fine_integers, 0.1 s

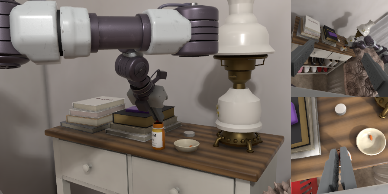R 428 -564 911, 43 -43 -79, -71 -70 0, 7. L 486 88 1217, 25 -94 -22, -85 -32 42, 104. Camera -472 -356 1145, 97 -18 -17, -18 -98 -3
42815,-56435,91117,25465,-10632,8755,675,48631,8829,121741,17306,-8034,9739,10400

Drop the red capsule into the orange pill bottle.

42851,-56424,91123,25475,-10628,8747,464,48693,8847,121700,17295,-8030,9743,10400
